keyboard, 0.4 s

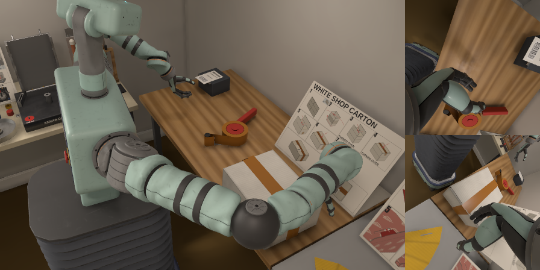R 317 778 638, 33 91 -24, -44 37 82, 54, tips 13 6 104, 18 72 105, 3 73 105. L -52 835 1323, 92 35 19, 34 -94 7, 36, tips 13 -15 104, 18 -64 105, 4 -64 106. Base. Camera 997, 0 64 77, 100 0 0

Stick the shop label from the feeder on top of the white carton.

R> d1 B -1 -20 6.3
